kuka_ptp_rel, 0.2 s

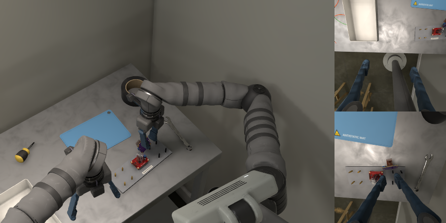R joints 72 60 -71 108 -137 118 4, 493 -327 77, -1 0 -100, 4 -100 0, 25. L joints 116 23 -99 111 -98 100 -147, 415 26 231, 0 0 -100, -35 -94 0, 124. Camera -104 492 1542, 34 -52 -79, -79 -61 6

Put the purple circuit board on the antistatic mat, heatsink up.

R: PTP_REL {A1 -0.47, A2 0.33, A3 0.23, A4 0.36, A5 0.07, A6 -0.66, A7 0.28}
